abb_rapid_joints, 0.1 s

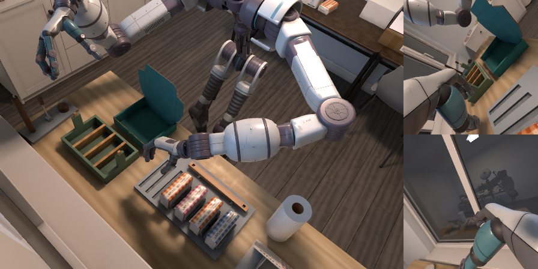R joints 81 18 -13 99 56 -82 55, 819 -56 590, 9 82 -56, 99 -2 13, 119, tips 21 -14 152, 30 130 154, 6 130 155. L joints 107 58 -102 103 112 -32 -70, 726 177 177, 40 -11 -91, 2 99 -11, 55, tips 21 -20 153, 33 -96 155, 9 -96 155. Torso joints 491. Camera 1156 614 1230, -51 -31 -81, -64 76 11
T_ROB_R: MoveAbsJ [80.5,18.1,-12.9,99.1,55.9,-82.3,55.4], vmax, fine, tool0;
T_ROB_R: g_MoveTo 119.0;
T_ROB_R: Set_thumb [21.3,-13.6,151.9];
T_ROB_R: Set_index [29.9,129.6,153.6];
T_ROB_R: Set_middle [5.8,130.3,154.5];
T_ROB_L: MoveAbsJ [107.3,58.1,-101.9,103.3,112.3,-31.6,-69.9], vmax, fine, tool0;
T_ROB_L: g_MoveTo 55.3;
T_ROB_L: Set_thumb [21.1,-20.3,153.4];
T_ROB_L: Set_index [33.3,-95.9,154.6];
T_ROB_L: Set_middle [9.1,-96.0,154.7];
Set_torso [490.8];

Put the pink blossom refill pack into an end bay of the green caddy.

T_ROB_R: Set_thumb [21.2,-13.5,151.9];
T_ROB_L: MoveAbsJ [104.7,62.7,-99.4,101.9,117.5,-35.4,-77.4], vmax, fine, tool0;
T_ROB_L: g_MoveTo 55.2;
T_ROB_L: Set_thumb [21.3,-20.0,153.4];
T_ROB_L: Set_index [33.3,-96.0,154.6];
T_ROB_L: Set_middle [9.1,-96.1,154.6];
